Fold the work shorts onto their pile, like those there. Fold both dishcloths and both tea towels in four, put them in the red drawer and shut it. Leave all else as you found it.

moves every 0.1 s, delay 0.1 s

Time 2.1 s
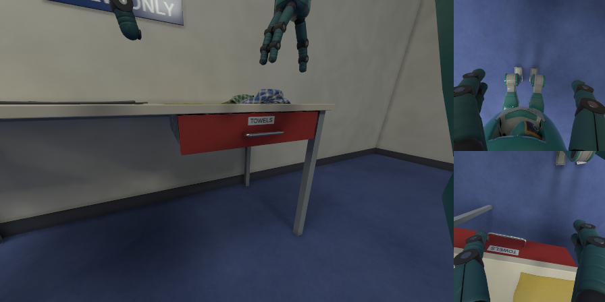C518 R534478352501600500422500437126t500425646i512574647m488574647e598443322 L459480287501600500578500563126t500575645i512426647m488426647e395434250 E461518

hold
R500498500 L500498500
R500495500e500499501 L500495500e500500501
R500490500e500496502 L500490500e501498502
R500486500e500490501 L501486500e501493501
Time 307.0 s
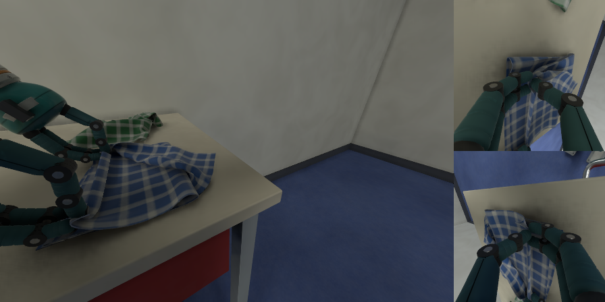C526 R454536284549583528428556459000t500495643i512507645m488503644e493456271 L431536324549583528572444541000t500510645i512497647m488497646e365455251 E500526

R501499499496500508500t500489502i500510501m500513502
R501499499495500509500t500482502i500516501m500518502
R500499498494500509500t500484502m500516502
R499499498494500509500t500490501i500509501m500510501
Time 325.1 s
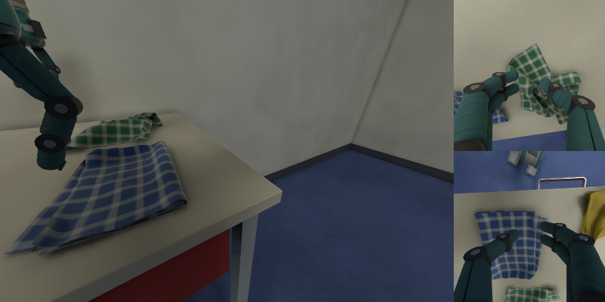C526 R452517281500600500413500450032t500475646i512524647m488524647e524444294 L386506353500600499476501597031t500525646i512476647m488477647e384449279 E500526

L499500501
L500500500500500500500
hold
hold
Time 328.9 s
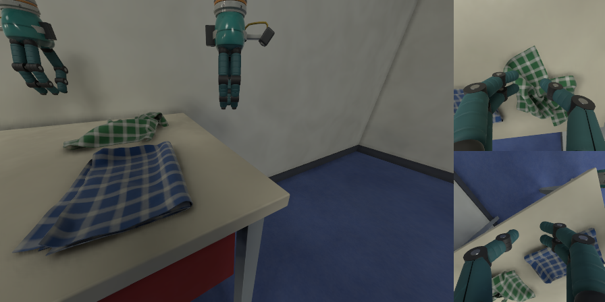C526 R500512342500600500500500400032t500475646i512524647m488524647e564451302 L389506356500600500476500597031t500525646i512476647m488477647e387450282 E500526

L515500507500503500500 B505498515
L516500506500503500500 B505498516
L516500506500503500500 B506498517
L518500507500504500500 B506498519
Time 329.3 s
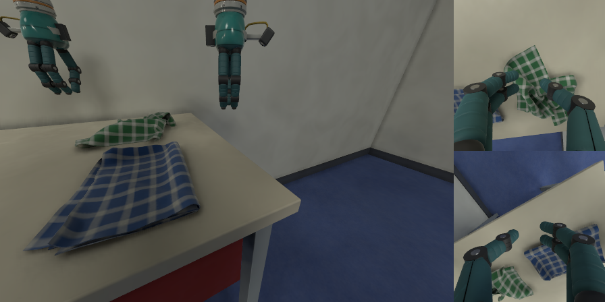C526 R500512342500600500500500400032t500475646i512524647m488524647e563451303 L397506359500600500481500598031t500525646i512476647m488477647e391450285 E500526

L518500508500504500500 B506498520
L519500507500504500500 B507497521
L521500506500504500500 B507497521
L522501507500505500500 B507497522
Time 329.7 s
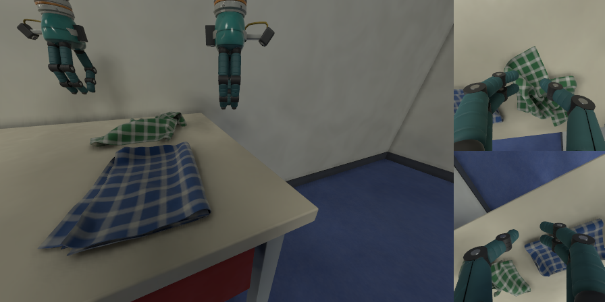C526 R500512342500600500500500400032t500475646i512524647m488524647e563451303 L405506363500600500487500599031t500525646i512476647m488477647e396450289 E500526

L522500506500505500500 B507497522
L522500506500504500500 B508497523
L524500506500504500500 B508497524
L524500506500505500500 B508497524
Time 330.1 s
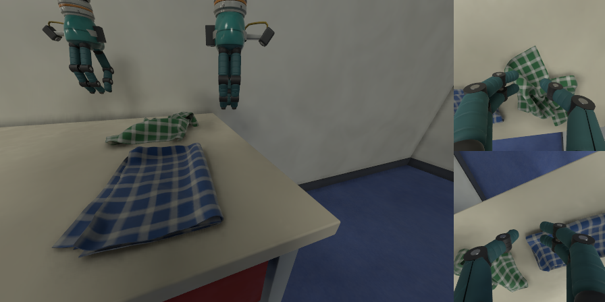C526 R500512342500600500500500400032t500475646i512524647m488524647e564451302 L414506365500600500493500600031t500525646i512476647m488477647e400451292 E500526

L524500505500505500500 B508497524
L524500505500505500500 B508497524
L523500504500505500500 B508498524
L524500504500505499500 B508498523
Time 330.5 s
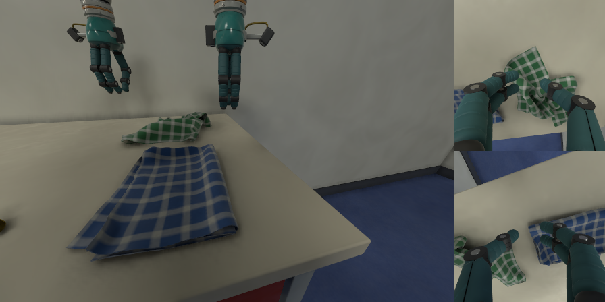C526 R500512342500600500500500400032t500475646i512524647m488524647e563451303 L426506368499600500502500600031t500525646i512476647m488477647e407451295 E500526

L523500503500504499500 B507497523
L523500503500504500500 B507497523
L523499502500504500500 B507497522
L522500502500504500500 B507497521
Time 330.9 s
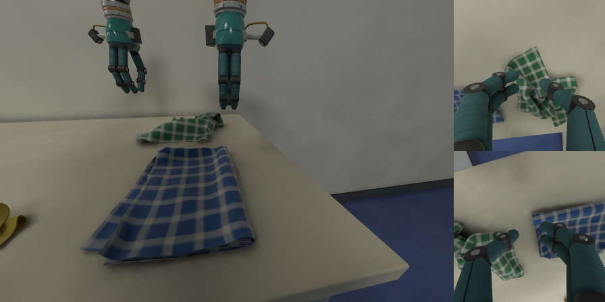C526 R500512342500600500500500400032t500475646i512524647m488524647e564451302 L435506369500600500507500600031t500525646i512476647m488477647e413451298 E500526

L520501502500504500500 B507497521
L520500501500504500500 B507498520
L519500501500504500500 B506498519
L517500501500504500500 B505498517
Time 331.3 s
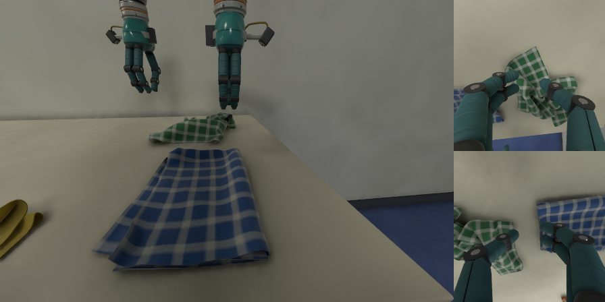C526 R500512342500600500500500400032t500475646i512524647m488524647e563451303 L445506369500600500514500599031t500525646i512476647m488477647e420451299 E500526

L516500500500503500500 B505498516
L515499499501503500500 B505498515
L514500500500503500500 B505498514
L513500500500502500500 B504498512
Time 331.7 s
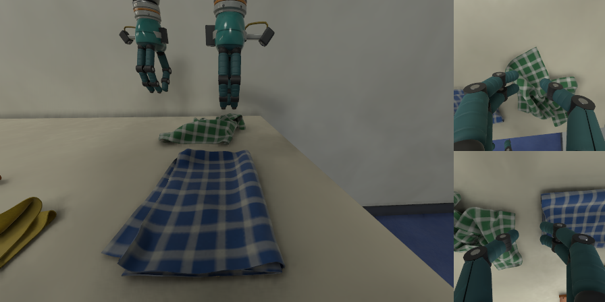C526 R500512342500600500500500400032t500475646i512524647m488524647e564451302 L452506370500600500519500598031t500525646i512476647m488477647e423451300 E500526

L511500500500502500500 B503499510
L509500499500502500500 B503499509
L507500499 B502499508
L505500500500501500500 B502499506
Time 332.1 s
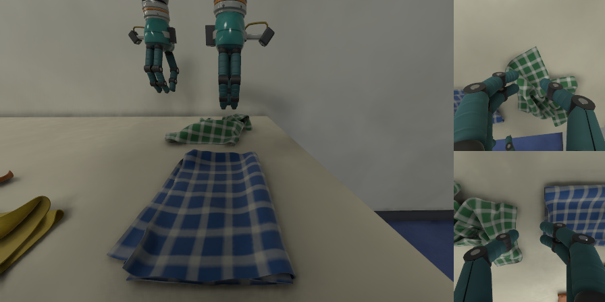C526 R500512342500600500500500400032t500475646i512524647m488524647e564451302 L457506369500600500522500597031t500525646i512476647m488477647e426452301 E500526

L504500500 B502500504
L503500500
hold
hold
